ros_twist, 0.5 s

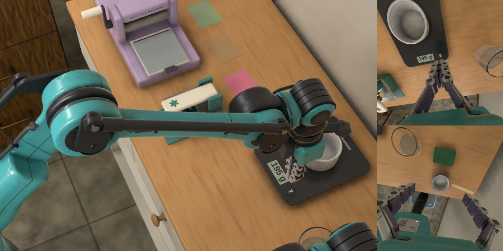R 557 -170 207, 0 0 -100, 0 -100 0, 116. L 682 126 101, 0 0 -100, 0 -100 0, 0. Camera 244 -371 1248, 21 51 -83, 91 -42 -2

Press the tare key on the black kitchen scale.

right_twist: {linear: {x: 0.000, y: 0.000, z: 0.000}, angular: {x: 0.00, y: 0.00, z: 0.00}}
right_gripper: {position: 0.116}
left_twist: {linear: {x: 0.000, y: 0.000, z: 0.000}, angular: {x: 0.00, y: 0.00, z: 0.00}}
left_gripper: {position: 0.000}
